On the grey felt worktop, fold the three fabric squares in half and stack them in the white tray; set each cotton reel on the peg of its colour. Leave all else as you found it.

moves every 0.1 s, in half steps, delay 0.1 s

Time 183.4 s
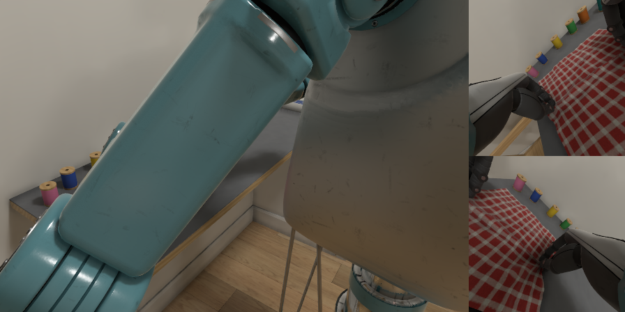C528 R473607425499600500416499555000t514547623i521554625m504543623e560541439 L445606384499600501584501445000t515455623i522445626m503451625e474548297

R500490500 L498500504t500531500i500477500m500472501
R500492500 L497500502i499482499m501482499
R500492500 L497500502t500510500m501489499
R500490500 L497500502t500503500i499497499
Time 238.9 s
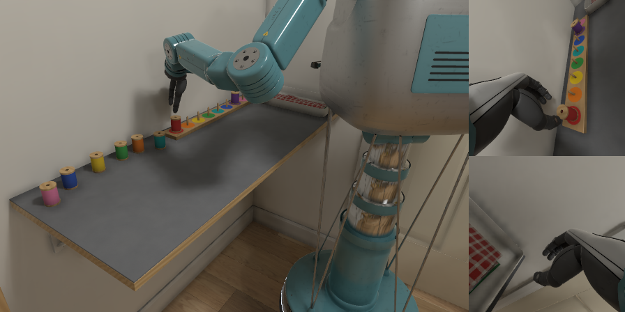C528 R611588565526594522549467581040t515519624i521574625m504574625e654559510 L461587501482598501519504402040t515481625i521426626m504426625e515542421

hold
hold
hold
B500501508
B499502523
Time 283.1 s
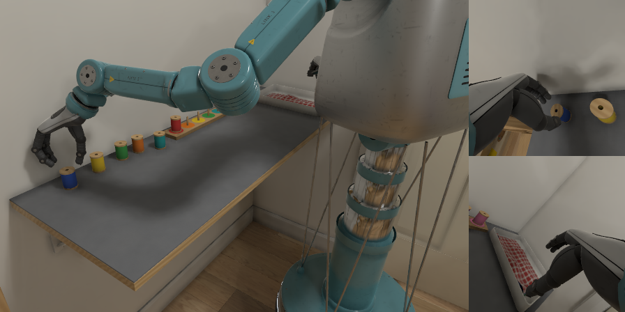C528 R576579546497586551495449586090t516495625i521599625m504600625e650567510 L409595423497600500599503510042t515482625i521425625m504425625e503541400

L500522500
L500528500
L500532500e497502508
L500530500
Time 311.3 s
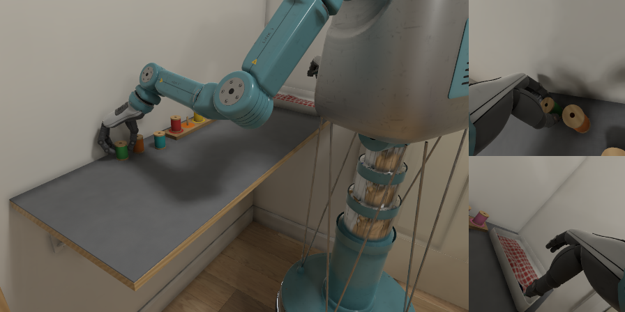C528 R576579546497586551495449586090t516495625i521599625m504600625e650567510 L429604460495599509596502527029t515476625i521433626m504432625e509553412

Lm500505500
Lt500496499i500506499m500501500
Lt501490498i500508499m500500499
Li500507499
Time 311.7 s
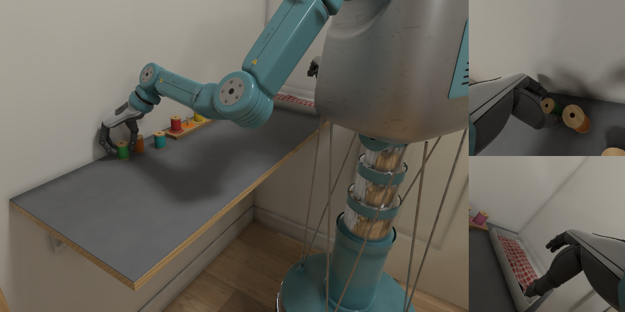C528 R576579546497586551495449586090t516495625i521599625m504600625e650567510 L429604460495599509596502527028t515477625i521434626m504435626e509553412

Lt501492499i500505499
hold
hold
L500492500
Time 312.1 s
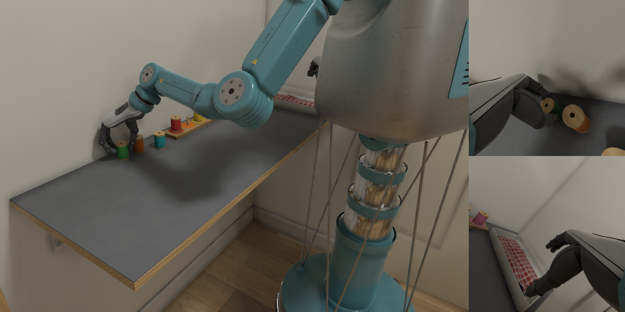C528 R576579546497586551495449586090t516495625i521599625m504600625e650567510 L429604460495599509596502527027t515476625i522434626m504434625e509553412

L500480500
L499464502
L500452503
L505440507
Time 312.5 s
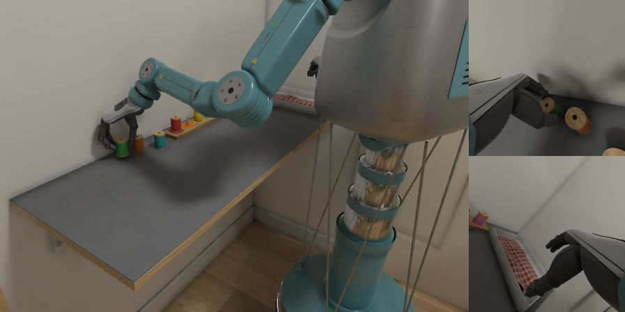C528 R576579546497586551495449586090t516495625i521599625m504600625e650567510 L429599460495599509596503528027t515476625i522434626m504434625e508552411

L514432514
L530438529
L545450546500502500500i499506499
L554466558500508500500t501492498i499507498m501502500e496504518
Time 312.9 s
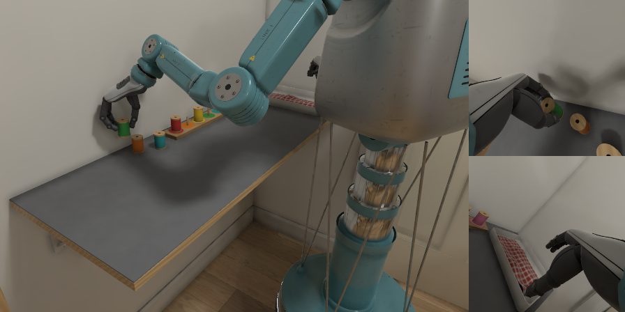C528 R576579546497586551495449586090t516495625i521599625m504600625e650567510 L434585465494599509596503527027t515476625i522434626m504434625e507551412

L556480565500512500500t501491498i499508498e497506520
L556490568501514498500
L558494569500518497500t501490498
L555496569500520500500
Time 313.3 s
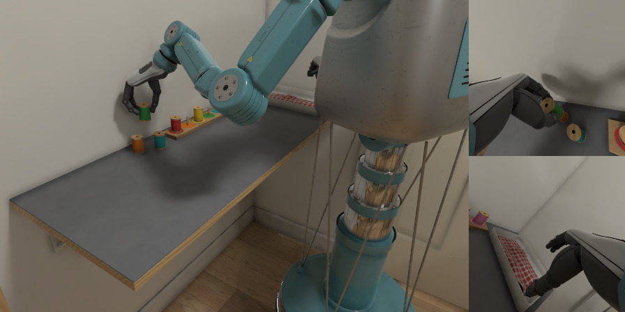C528 R576579546497586551495449586090t516495625i521599625m504600625e650567510 L445582477495599510598503520026t515476624i521435626m504434625e507553415

L554500571500520500500
L552502572501518498500
L552502572501518498500
L552502572500520500500e500508541
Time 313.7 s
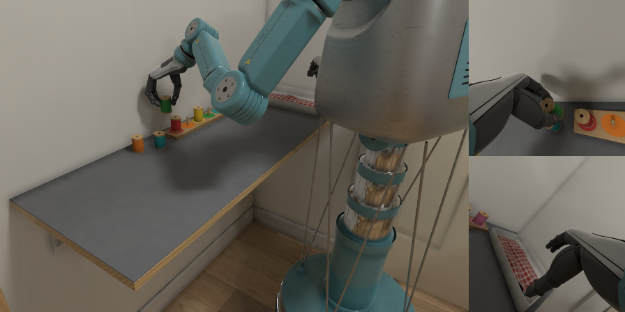C528 R576579546497586551495449586090t516495625i521599625m504600625e650567510 L457581492497599510600503506026t515476624i521434626m505434625e508555423

L551504574500520500500e499506543
L548506574500518500500
L548508574500518500500
L547508576501518498500
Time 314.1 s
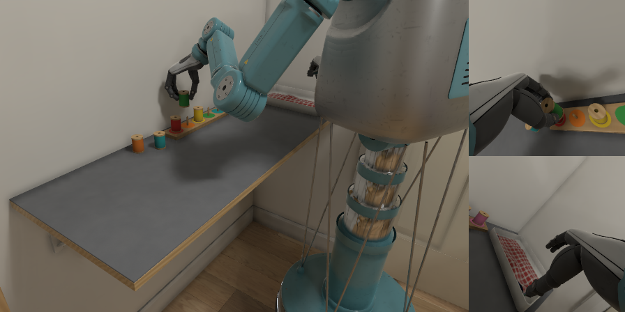C528 R576579546497586551495449586090t516495625i521599625m504600625e650567510 L468582509498599510600503492026t515476624i521434626m505434625e508557433

L546508575501518498500t502491498
L539510570500514500500
L534512563500512500500
L529514554
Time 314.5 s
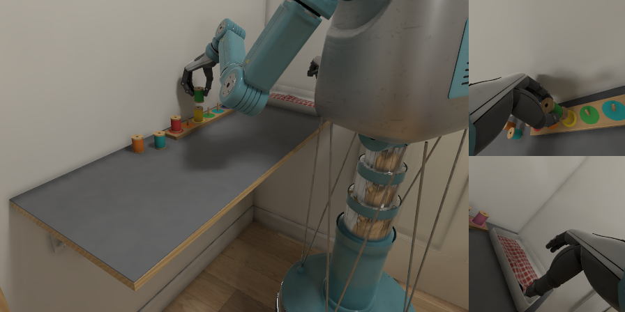C528 R576579546497586551495449586090t516495625i521599625m504600625e650567510 L478584525500599510598503479026t515476624i521434626m505434625e511559445

L524516544503504500500
L517520534
L509522520
L504520511500500500500
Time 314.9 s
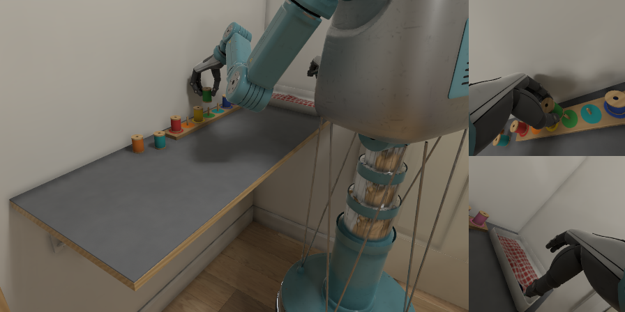C528 R576579546497586551495449586090t516495625i521599625m504600625e650567510 L483588535500599511597503475026t515476624i521434626m505435625e515559453

L502514504
L500508500
hold
hold
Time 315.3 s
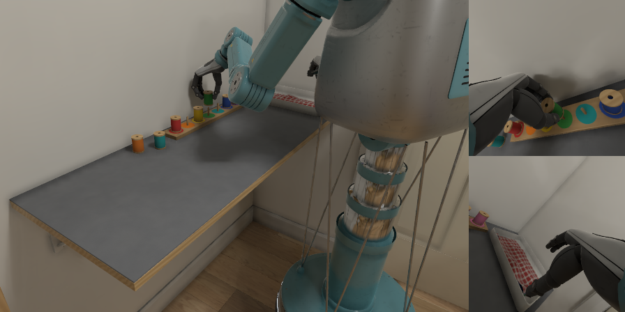C528 R576579546497586551495449586090t516495625i521599625m504600625e650567510 L483591536500599511597502475026t515476624i521434626m505435625e515560453

hold
L501500498499500502500
L501502498499500504500
L501504498
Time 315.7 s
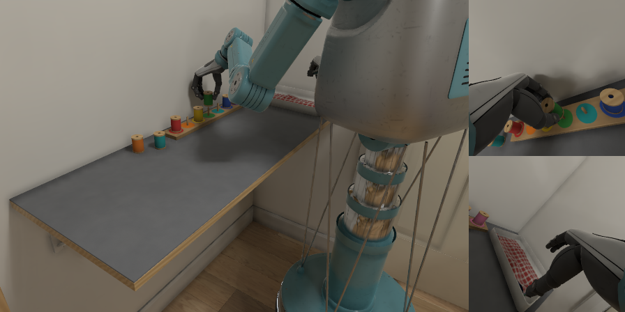C528 R576579546497586551495449586090t516495625i521599625m504600625e650567510 L483591536499599510597503475026t515476624i521434626m505435625e515560453

L501508498
L500512500e495498496
L500514500
L500514500
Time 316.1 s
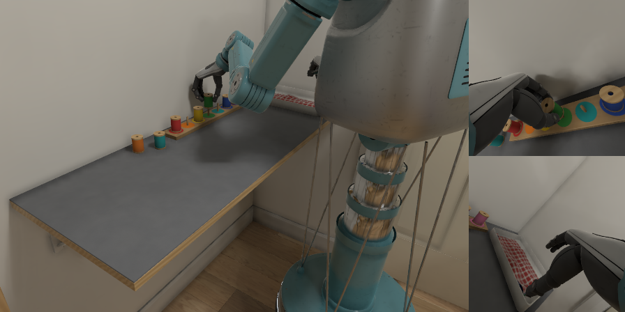C528 R576579546497586551495449586090t516495625i521599625m504600625e650567510 L483593536498599510597504475026t515476624i521434626m505435625e515560452

L500516500
L500518500
L500520500
L500518500
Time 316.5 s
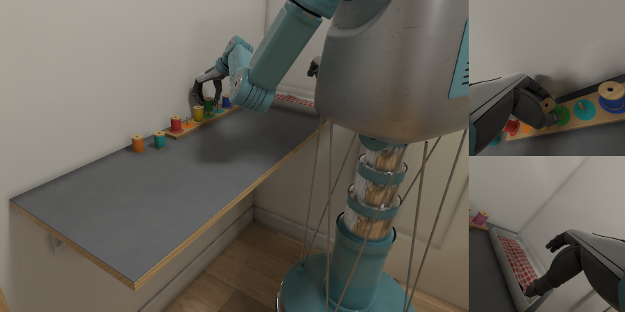C528 R576579546497586551495449586090t516495625i521599625m504600625e650567510 L484597536498599510597504475026t515476624i521434626m505435625e516560452

L500516500
L500514500
L500510500
L500506500
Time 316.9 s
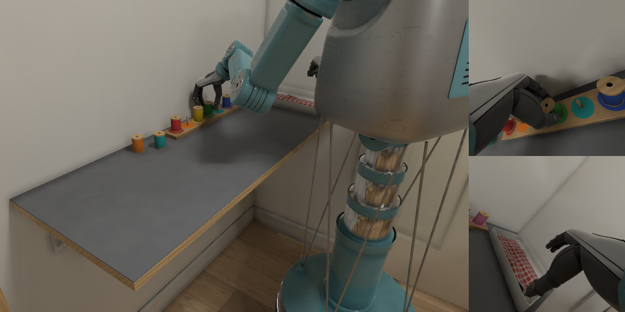C528 R576579546497586551495449586090t516495625i521599625m504600625e650567510 L483600536498599510597504475026t515476624i521434626m505435625e517560451

hold
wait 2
Lt501495499i500504499m500501499
Lt501500500i500501500m500501500
Lt500501500i500499500m500499500
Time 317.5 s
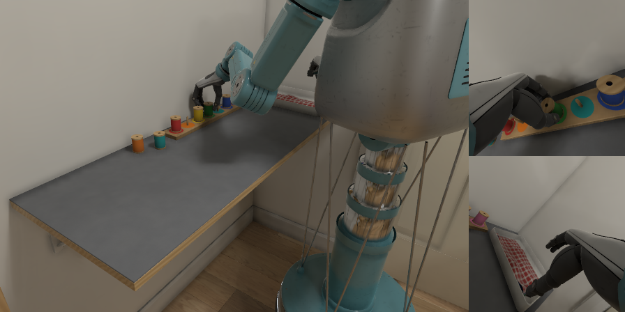C528 R576579546497586551495449586090t516495625i521599625m504600625e650567510 L483601536498599510597504475026t515476624i522434626m505435625e517561451

Lt500502500i500498500m500498500
Lt500502500i500497500m500497500
Lt500503500i500497500m500496500
Lt500506500i500491499m500492500
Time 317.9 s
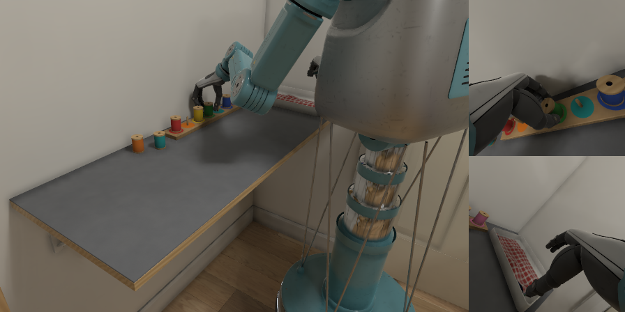C528 R576579546497586551495449586090t516495625i521599625m504600625e650567510 L484601536498599510597504475032t516478625i522432626m504432625e517561451

Lt500504500
Lt500502500i499495499
hold
hold
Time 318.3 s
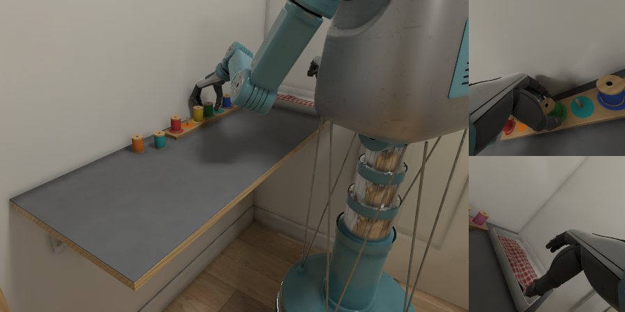C528 R576579546497586551495449586090t516495625i521599625m504600625e650567510 L483601536498599510597504475043t515483625i521424625m504425625e517561451

hold
L500490500
L500480500
L498466499
L498456496
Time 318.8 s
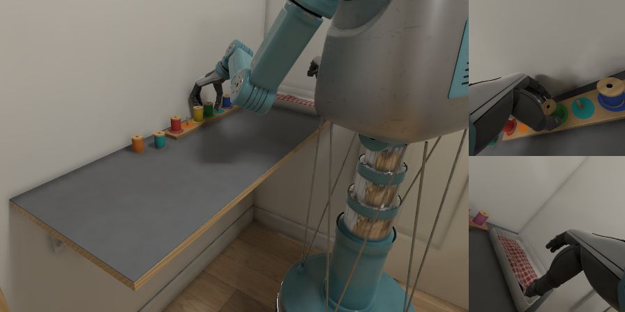C528 R576579546497586551495449586090t516495625i521599625m504600625e650567510 L484599536498599510597504475043t515482625i521424625m504425625e516560452

L495446483
L488442467497502500500
L478456447497508500500
L469472432497514500500e462488432
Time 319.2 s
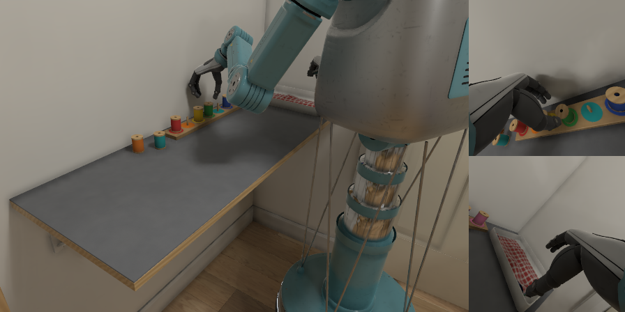C528 R576579546497586551495449586090t516495625i521599625m504600625e650567510 L482587532498599510597504475043t515482625i521424625m504425625e514559450

L466486424494518501500e461482418
L463494422494518501500e464476413
L461500423494518501500
L460502422494518501500
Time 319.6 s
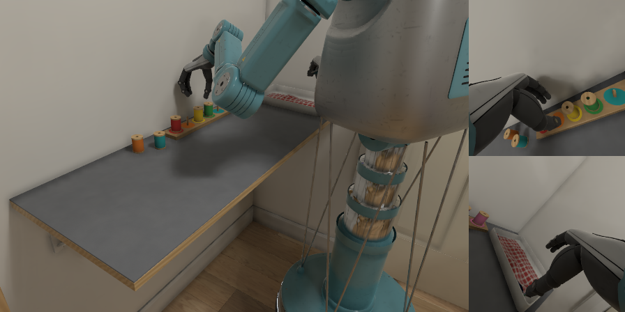C528 R576579546497586551495449586090t516495625i521599625m504600625e650567510 L474583514498600507592504462043t515482625i521424625m504425625e504554428

L459504424494518501500
L457506425496516502500
L456508427496514502500
L456512427497512500500
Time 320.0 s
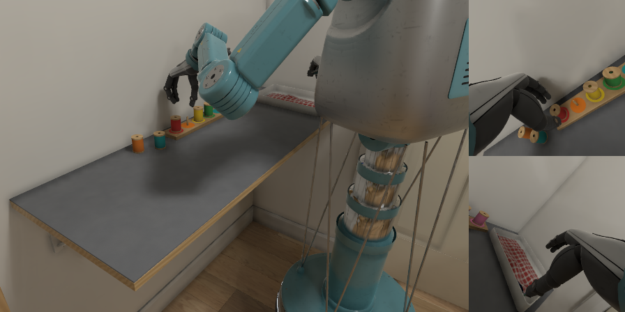C528 R576579546497586551495449586090t516495625i521599625m504600625e650567510 L465585497498600503586503450043t515482625i521424625m504425625e501545409

L457514432497510500500
L462516442497508500500
L466518453
L473522460
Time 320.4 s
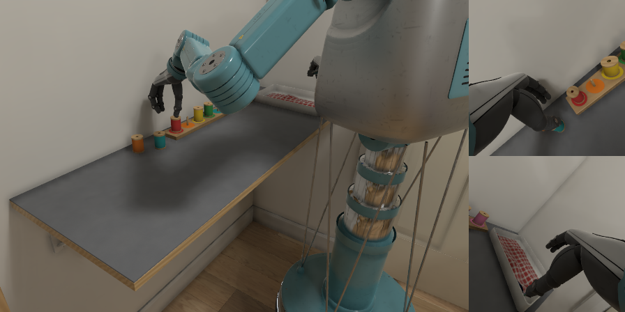C528 R576579546497586551495449586090t516495625i521599625m504600625e650567510 L456588483498600502582502443043t515482625i521424625m504425625e501538399

L481524472
L488526486
L494522495
L498516499
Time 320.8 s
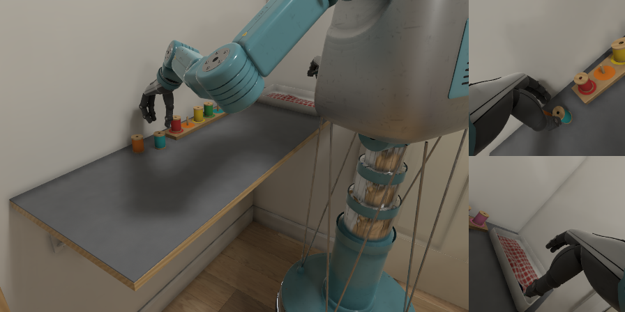C528 R576579546497586551495449586090t516495625i521599625m504600625e650567510 L452593478498600501583502444043t515482625i521424625m504425625e503539397

hold
hold
L500500500
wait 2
L498504499
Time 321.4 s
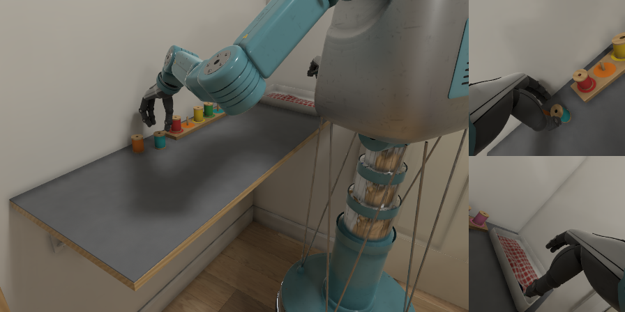C528 R576579546497586551495449586090t516495625i521599625m504600625e650567510 L452594478498600501583502444043t515482625i521424625m504425625e503539397

L498508499
L498516499
L500522500
L500530500
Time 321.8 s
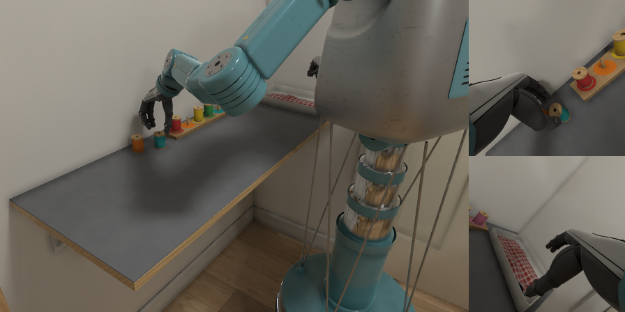C528 R576579546497586551495449586090t516495625i521599625m504600625e650567510 L452597478498600501583502444043t515482625i521424625m504425625e504540397

L500534500
L500530500
L500524500
L500514500
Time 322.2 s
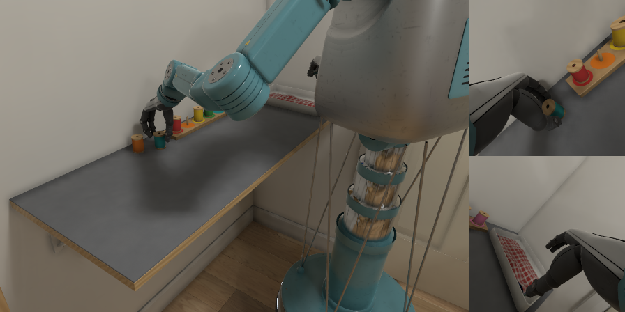C528 R576579546497586551495449586090t516495625i521599625m504600625e650567510 L452604478498600501583502444043t515482625i521424625m504425625e506543399

hold
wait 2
Lt500493500i500504500m500505500
hold
Li500504500m500505500
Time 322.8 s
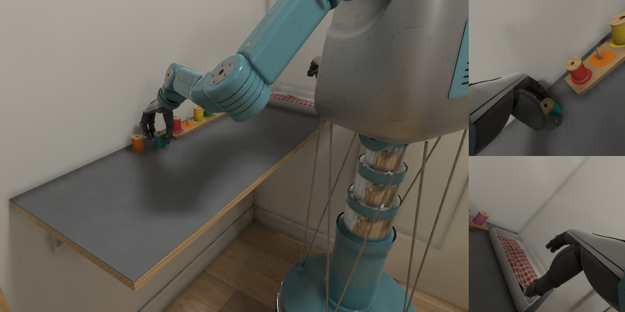C528 R576579546497586551495449586090t516495625i521599625m504600625e650567510 L452604478498600501583502444041t516481625i521425625m504426625e506543399

Lt500495500i500504500m500505500
Lt499495500i500504500m500505500
Li500504500m500505500
Lt500499500i501500500m499500500
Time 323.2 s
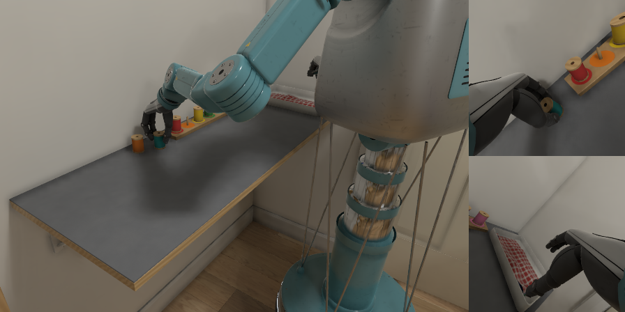C528 R576579546497586551495449586090t516495625i521599625m504600625e650567510 L452604478498600501583502444029t516475625i521430625m504432625e506543399

Lt501495498i500502499m500501499
Lt501491498i500504499m500502499
hold
Li500505499m500503499
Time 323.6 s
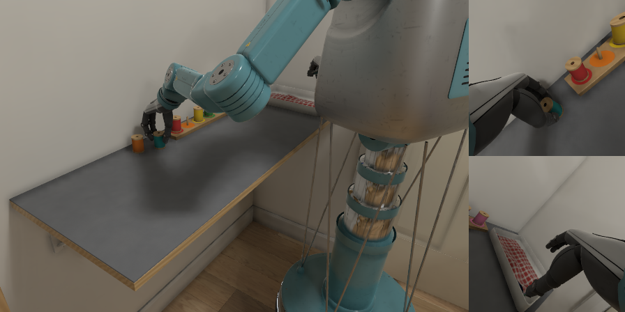C528 R576579546497586551495449586090t516495625i521599625m504600625e650567510 L452604478498600501583502444027t516473624i521431625m504432625e506543399

Lm500504499
hold
hold
L500490500
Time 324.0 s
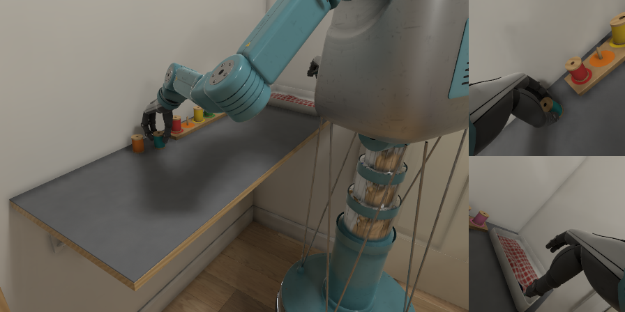C528 R576579546497586551495449586090t516495625i521599625m504600625e650567510 L452604478498600501583502444026t516473624i521431625m504433625e506543399

L500478500
L500462500
L502450501
L507436508e479472491
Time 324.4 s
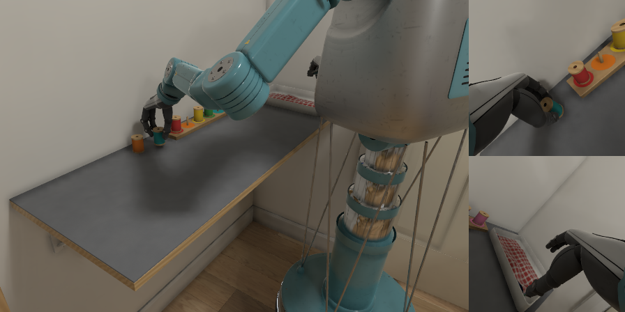C528 R576579546497586551495449586090t516495625i521599625m504600625e650567510 L452600478498600501583502444026t516473624i521431625m504433625e505541398

L513428518
L526436541
L538452561
L547470573
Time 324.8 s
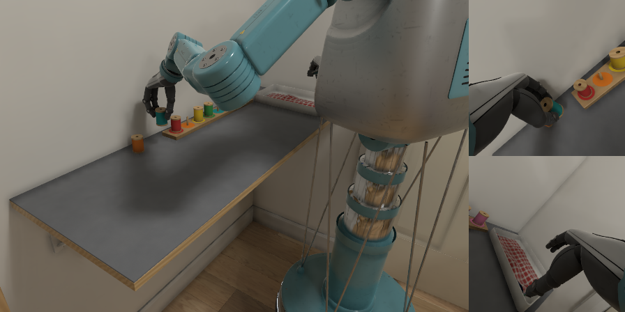C528 R576579546497586551495449586090t516495625i521599625m504600625e650567510 L455586483498600502583503444026t516473624i521431625m504433625e500537399

L550482578
L551490581
L551496584
L551500584
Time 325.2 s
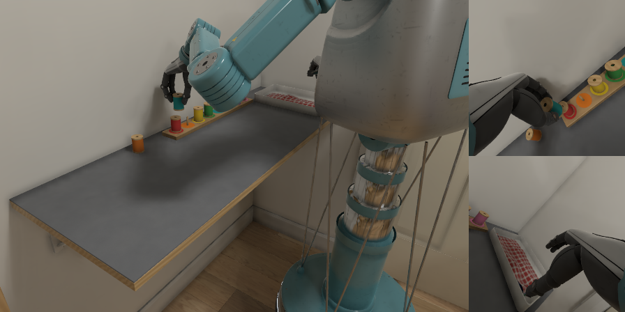C528 R576579546497586551495449586090t516495625i521599625m504600625e650567510 L467581501498600501583502444026t516473624i521431625m504433625e498546417

L549502583502500501500
L546504583
L546506583
L546508583
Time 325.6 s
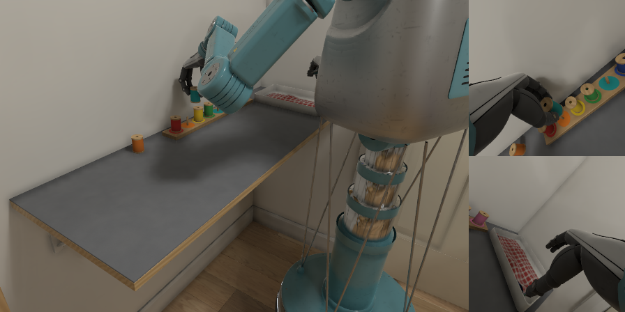C528 R576579546497586551495449586090t516495625i521599625m504600625e650567510 L478582520497600502583503444026t516473624i521431625m504433625e502553436

L546510583
L541512576
L535514569
L530516559
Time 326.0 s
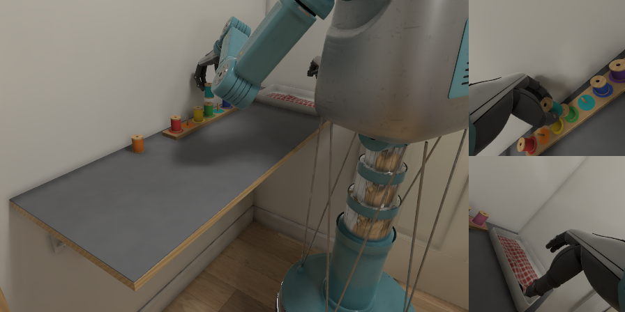C528 R576579546497586551495449586090t516495625i521599625m504600625e650567510 L486584535497600501583503444026t516473624i521431625m504433625e507555449

L525518548
L517520534
L511524522
L506522512
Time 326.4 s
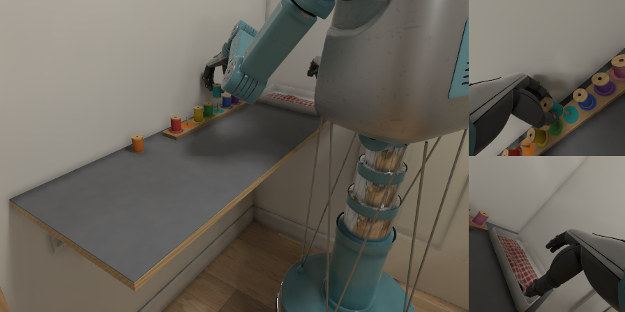C528 R576579546497586551495449586090t516495625i521599625m504600625e650567510 L492588546497600501583503444026t516473624i521431625m504433625e511556459

L502516504
L500508500
hold
hold
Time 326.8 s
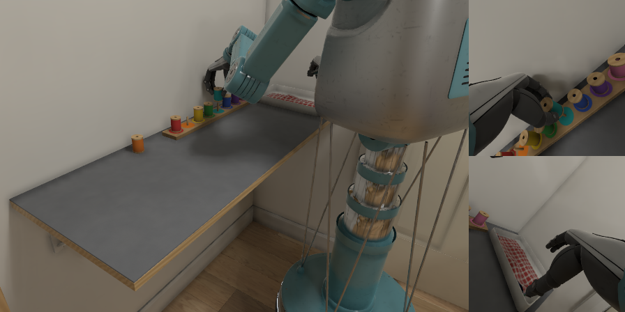C528 R576579546497586551495449586090t516495625i521599625m504600625e650567510 L492591547497600502583503444026t516473624i521431625m504433625e513556460

L498502499499500502500
L498504499497500500500
L500504500497500500500
L500506500
